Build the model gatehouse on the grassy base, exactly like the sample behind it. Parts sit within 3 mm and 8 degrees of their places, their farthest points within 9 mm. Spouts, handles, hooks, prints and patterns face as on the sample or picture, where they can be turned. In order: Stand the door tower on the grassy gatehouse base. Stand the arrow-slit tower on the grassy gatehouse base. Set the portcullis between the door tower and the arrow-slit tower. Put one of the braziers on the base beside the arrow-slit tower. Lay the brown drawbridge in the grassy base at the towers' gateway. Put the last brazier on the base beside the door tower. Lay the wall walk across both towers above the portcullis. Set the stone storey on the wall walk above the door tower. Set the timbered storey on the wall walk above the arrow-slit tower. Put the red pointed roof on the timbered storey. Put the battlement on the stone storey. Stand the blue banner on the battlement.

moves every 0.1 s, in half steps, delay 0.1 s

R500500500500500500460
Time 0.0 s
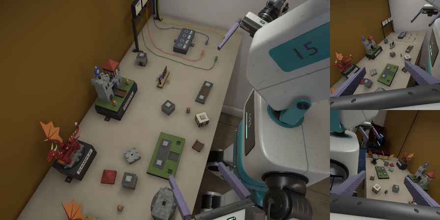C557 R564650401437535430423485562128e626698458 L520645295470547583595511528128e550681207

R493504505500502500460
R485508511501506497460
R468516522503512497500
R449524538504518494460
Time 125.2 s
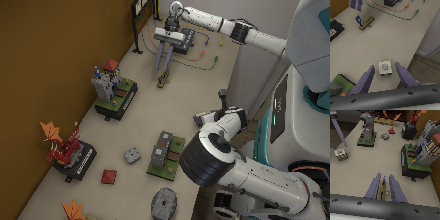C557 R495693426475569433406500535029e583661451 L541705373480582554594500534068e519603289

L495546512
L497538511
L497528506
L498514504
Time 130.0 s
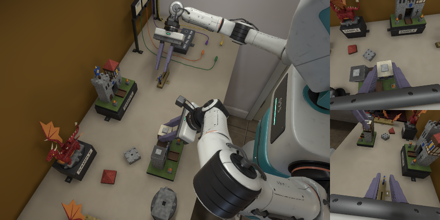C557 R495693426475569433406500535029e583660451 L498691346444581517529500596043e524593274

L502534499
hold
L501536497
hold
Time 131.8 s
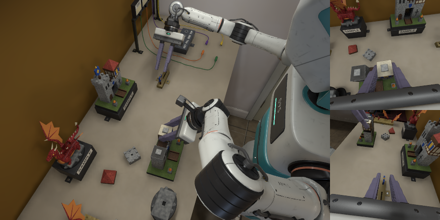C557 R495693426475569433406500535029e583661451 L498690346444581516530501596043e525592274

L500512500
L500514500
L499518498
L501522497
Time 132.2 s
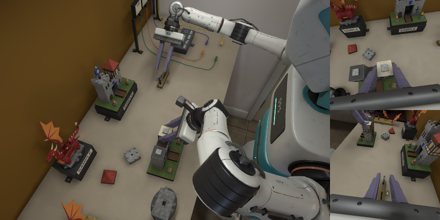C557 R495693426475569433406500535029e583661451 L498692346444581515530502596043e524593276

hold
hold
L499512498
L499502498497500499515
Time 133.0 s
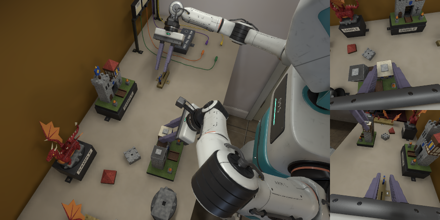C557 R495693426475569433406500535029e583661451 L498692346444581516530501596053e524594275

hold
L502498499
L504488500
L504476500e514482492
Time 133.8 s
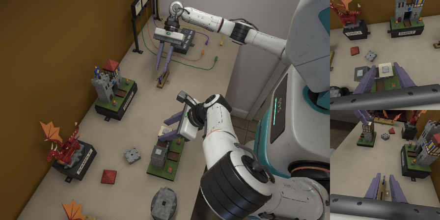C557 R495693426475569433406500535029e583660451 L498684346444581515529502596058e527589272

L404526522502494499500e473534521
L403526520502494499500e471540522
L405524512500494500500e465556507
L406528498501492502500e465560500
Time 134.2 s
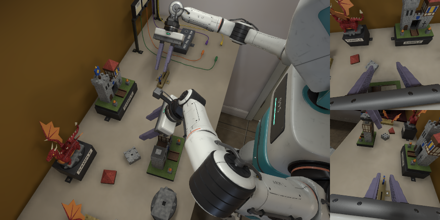C557 R495693426475569433406500535029e583660451 L479687350444582513525501597074e522596275

L410532474501492502500e470558481
L420530452501492502500e476554463
L436530431503492501500e485542446
L453528416503492501500e492540431
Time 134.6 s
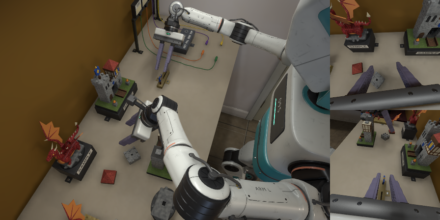C557 R495693426475569433406500535029e583661451 L459694345444582510519501598074e516608272

L464526407500492500500e499536424
L471524408500494500500e505536423
L477522414500494500500e508536428
L480518423500494500500
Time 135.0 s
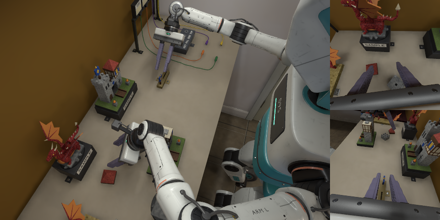C557 R495693426475569433406500535029e583661451 L451699325443582507513500599074e515616256

L484514445500496500500
L490508467
L496504486
L500502496500498500500
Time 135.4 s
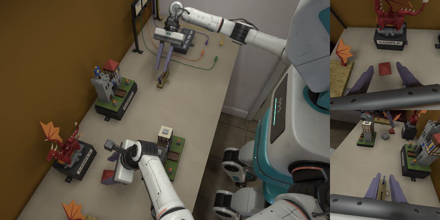C557 R495693426475569433406500535029e583660451 L447702313443582506511500599074e517621246

hold
hold
L497514502
L492528502
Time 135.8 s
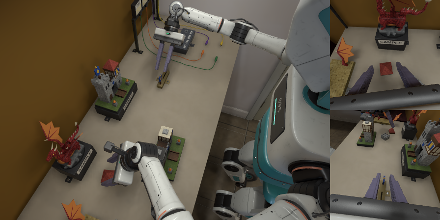C557 R495693426475569433406500535029e583660451 L447703312443582506510500600074e517621246

L488546500
L487554501
L488550503e491540505
L490536503
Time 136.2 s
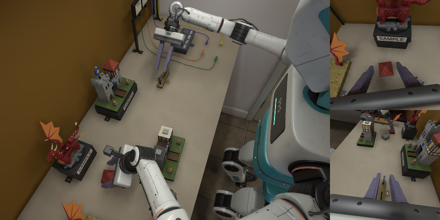C557 R495693426475569433406500535029e583660451 L445712312443582505510500600074e515626248

L496518500
hold
hold
L500500500500500500460
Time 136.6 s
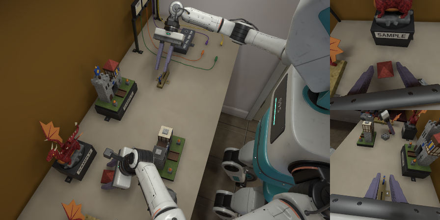C557 R495693426475569433406500535029e583661451 L444717313443582506510500600074e514630249

L499500498500500500460
L500500500500500500460
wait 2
L500500500500500500460
L500500500500500500490
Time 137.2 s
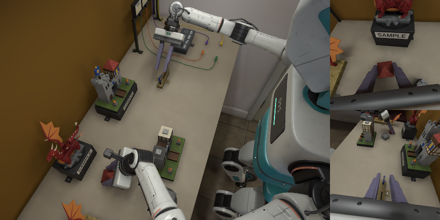C557 R495693426475569433406500535029e583661451 L444717313443582506510500600050e514630249

L500500500500500500490
L500500500500500500490
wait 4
L500488500
L504472502
L517450513500502500500
L533436529500506500500
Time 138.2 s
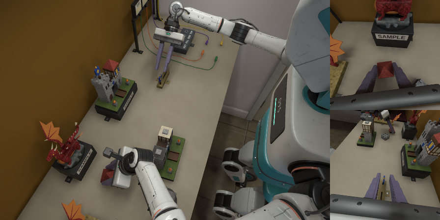C557 R495693426475569433406500535029e583661451 L444714313443582506510500600050e515629248

L550434545500508500500
L563440556500508500500e504460514
L568444560500508500500
L569444562499510498500
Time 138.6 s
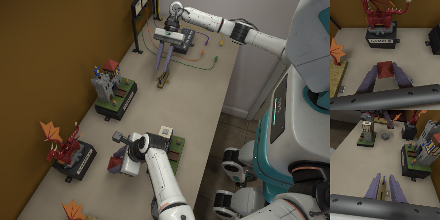C557 R495693426475569433406500535029e583661451 L454700322443582509515500599050e516621249

L569444562499510498500
L569444562500510500500
L568444560500510500500e504460535
L569446557500508500500
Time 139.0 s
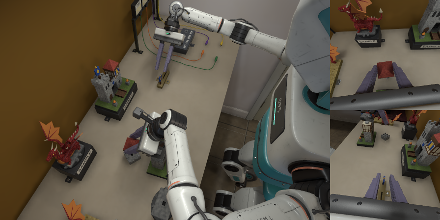C557 R495693426475569433406500535029e583661451 L469688335444582513522500597050e516614254

L573456550500508500500
L579470539500508500500
L578490519
L573508501501502497500e504486511
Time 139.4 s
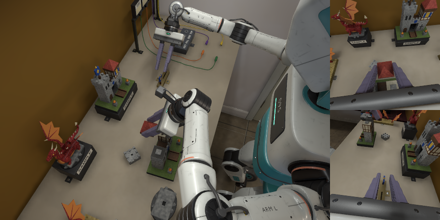C557 R495693426475569433406500535029e583661451 L486678346444582516528501596050e517607262

L554514494
L534514494
L515508498500500500500
hold
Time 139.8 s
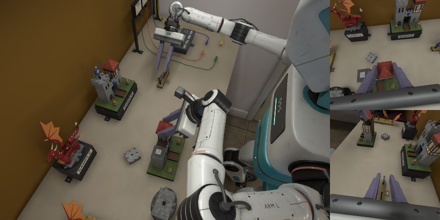C557 R495693426475569433406500535029e583660451 L498680346445582517529500596050e518605264

L501500497
hold
L500500500
L500506500
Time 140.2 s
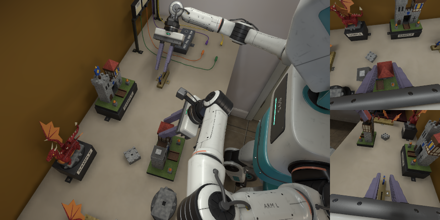C557 R495693426475569433406500535029e583660451 L499680345445582517529500596050e518605264

L500510500
L500512500
L500512500
L500512500
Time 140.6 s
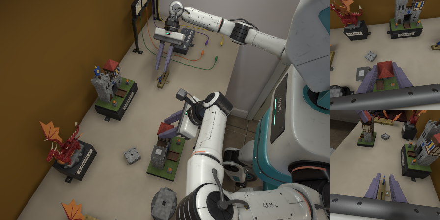C557 R495693426475569433406500535029e583660451 L498682345445582517529500596050e517606264

L500512500
L500520500
L500526500
L502524499498500497500
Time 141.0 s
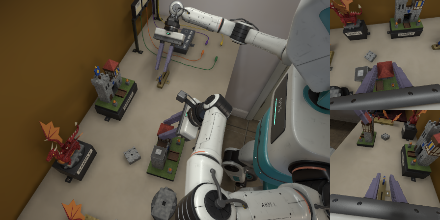C557 R495693426475569433406500535029e583660451 L498684346444581517529500596050e517607265

hold
hold
hold
L502512499
L502502499498500497515
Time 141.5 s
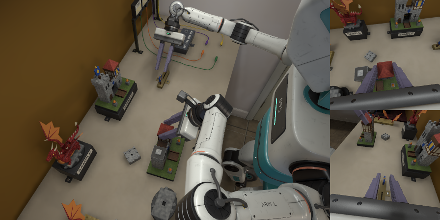C557 R495693426475569433406500535029e583660451 L498684346444581517529500596050e517607265

L502500499
hold
hold
L500498500
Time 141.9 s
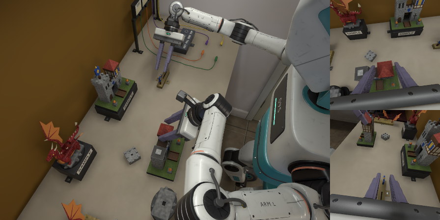C557 R495693426475569433406500535029e583661451 L499684345445582516529501596065e517607265

L502488499
L503472498e510482494
L508450498e517470490
L508440502499502498510
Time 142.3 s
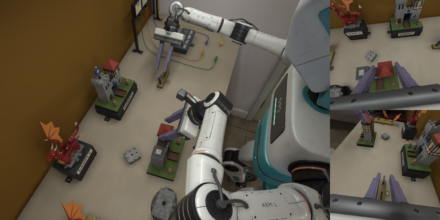C557 R495693426475569433406500535029e583661451 L499681345445582516529501596065e518605264

L485472525497512490500
L455516550494520482500
L439542562492524479500
L439550562491526480500
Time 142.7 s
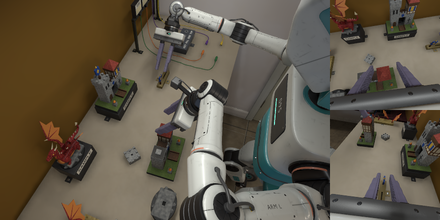C557 R495693426475569433406500535029e583661451 L495676351453586518537501593075e518605265

L441552549489528481500
L443552534489528481500
L449554512489528481500
L454554490487528482500
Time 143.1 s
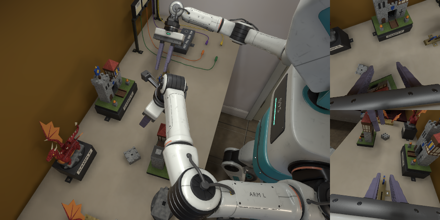C557 R495693426475569433406500535029e583661451 L482686361471594518555501584075e513615275

L459552462486528485500
L464550442486528485500
L469550423484526484500
L472548414485526486500
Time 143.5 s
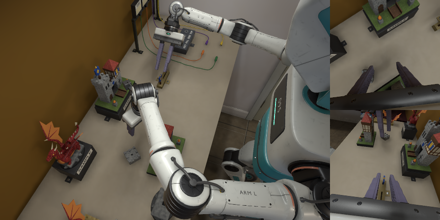C557 R495693426475569433406500535029e583661451 L473698354487598513571500570075e511624277

L476544419486524488500
L480536431485520490500
L486524453490514494500
L491514473494508497500
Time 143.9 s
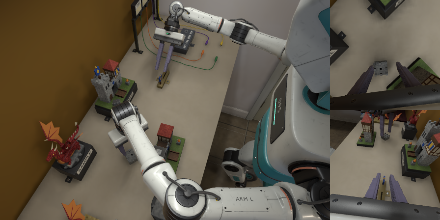C557 R495693426475569433406500535029e583661451 L468707337499600503582500557075e510630273

L496506486
hold
hold
hold
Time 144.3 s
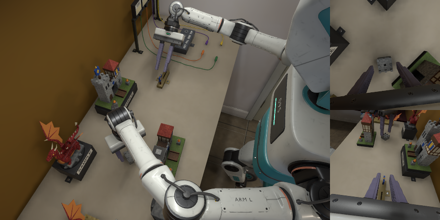C557 R495693426475569433406500535029e583661451 L467709333500600500584500554075e510631272

L499508503
L499518503
L500530500
L500538500
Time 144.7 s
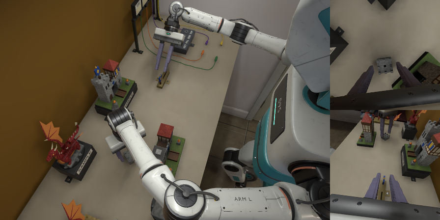C557 R495693426475569433406500535029e583661451 L467712334500600500584500554075e510632273

L500534500e501506502
L500522500e501500502
L498510501501500502500e501504497
L500504500
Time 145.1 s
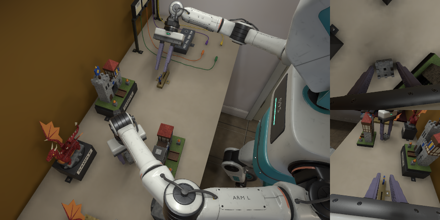C557 R495693426475569433406500535029e583660451 L467718334500600500584500554075e509634274

hold
L500498500500500500460
L500500500500500500460
L500500500500500500460
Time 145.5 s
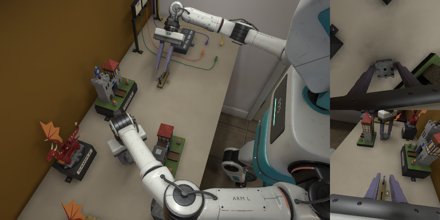C557 R495693426475569433406500535029e583661451 L467718333500600500584500554073e509635273

L500500500500500500460
L500500500500500500490
L500500500500500500490
L500500500500500500490
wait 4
L500486500
L502470499
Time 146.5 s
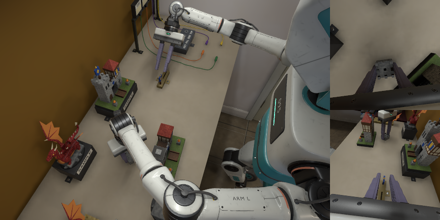C557 R495693426475569433406500535029e583661451 L467718333500600500584500554050e509635273

L506446499500492500500
L514428496500480500500
L519422493500472500500
L525424492499466498500
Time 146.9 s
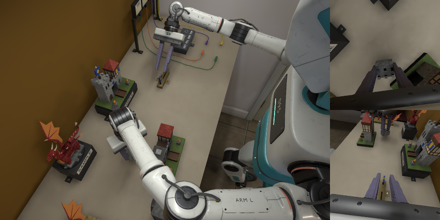C557 R495693426475569433406500535029e583661451 L468707333499600500580500559050e510629271

L528426493499462498500
L525426492499462498500
L527428491499464498500
L531430489500464500500
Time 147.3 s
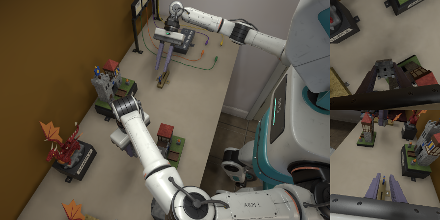C557 R495693426475569433406500535029e583661451 L474691331500600500561500579050e512621267

L541440487500462500500
L554456485499464498500e517466469
L562486480499474498500e514478461
L562514480499484498500e511496459
